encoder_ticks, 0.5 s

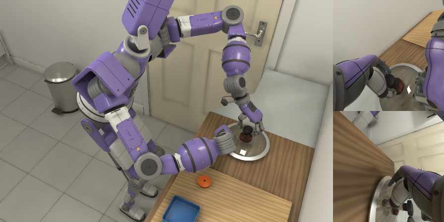R joints 72 24 -58 87 -89 65 71, 481 59 32, 40 46 -80, -75 66 0, 27, tips 12 18 124, 14 76 125, 6 43 73, -10 40 65. L joints 129 39 -124 112 48 -52 86, 535 116 87, 0 1 -100, -99 13 1, 48, tips 15 -15 124, 24 -78 125, 7 -78 125, -10 -40 66. Torso joints 432. Base. Camera 637 -804 1098, -33 61 -72, 88 47 0
2865,2316,1387,3040,1032,2791,2858,27,12,18,124,14,76,125,6,43,73,-10,40,65,3510,2496,634,3318,2589,1460,3022,48,15,-15,124,24,-78,125,7,-78,125,-10,-40,66,432,0,0,2048

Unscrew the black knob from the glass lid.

2867,2309,1376,3024,1023,2787,2855,25,15,18,125,15,75,126,6,43,73,-10,40,64,3618,2482,458,3213,3053,1863,2264,48,15,-15,124,24,-78,125,7,-78,126,-10,-40,66,430,0,0,2048
